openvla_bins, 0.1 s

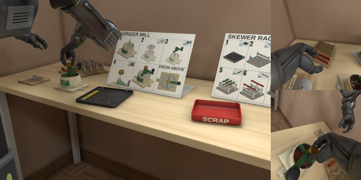R -333 -132 1279, 3 94 33, -97 -5 25, 21, tips 13 23 104, 21 57 105, 5 56 105, -8 35 47, -18 35 43. L -496 -231 1376, 68 71 15, -14 33 -93, 33, tips 12 -16 104, 20 -62 106, 5 -62 105, -8 -34 56, -17 -33 50. Base. Camera 417, -3 -94 -33

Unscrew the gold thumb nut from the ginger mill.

128 128 128 128 128 128 19 128 128 128 128 128 128 128 128 128 127 129 127 128 128 128 128 128 128 128 128 128 107 128 128 128 128 128 128 128 128 128 128 128 128 128 128 128 128 128 128
